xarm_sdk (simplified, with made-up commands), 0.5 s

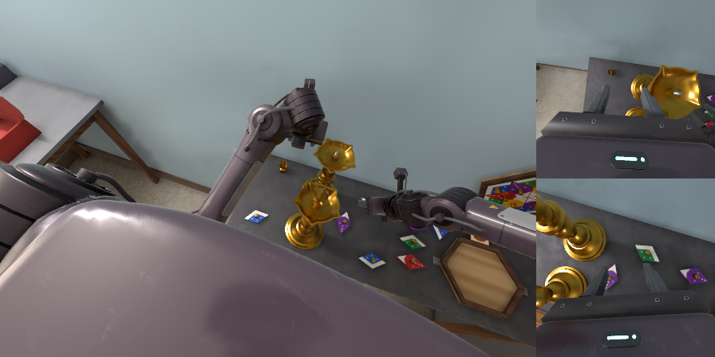R 514 -141 145, 40 22 -89, 48 -88 0, 60. L 522 128 304, 40 7 -91, 17 -99 0, 54. Base. Camera 115 29 816, 43 22 -88, 45 -89 0
right.set_servo_cartesian([514.0, -140.7, 144.9, -179.8, -27.0, 28.4])
right.set_gripper_position(466)
left.set_servo_cartesian([522.4, 128.3, 303.7, 179.8, -24.1, 9.6])
left.set_gripper_position(417)
base.move(0.0, 0.0, 0.0)

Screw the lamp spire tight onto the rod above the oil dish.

right.set_servo_cartesian([513.8, -141.3, 144.8, -179.8, -26.9, 28.4])
left.set_servo_cartesian([539.6, 182.6, 212.9, 180.0, -25.0, 6.0])
base.move(0.0, -0.2, 0.0)
